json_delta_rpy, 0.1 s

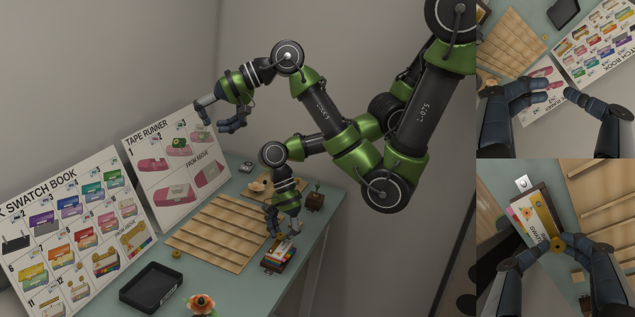R 379 98 879, 0 -1 -100, 95 -32 0, 16, tips 0 -16 145, 12 16 146, -12 18 146. L 536 260 1225, 42 3 -91, 64 70 32, 20, tips 0 19 129, 12 -18 131, -12 -18 131. Base. Camera 52 1158 1675, 37 -81 -46, -88 -46 9

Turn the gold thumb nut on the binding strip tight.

{"right": {"position": {"x": 0.3, "y": 0.3, "z": -0.1}, "rotation": {"roll": 0.0, "pitch": 0.2, "yaw": -10.1}, "grip": 0.01}}
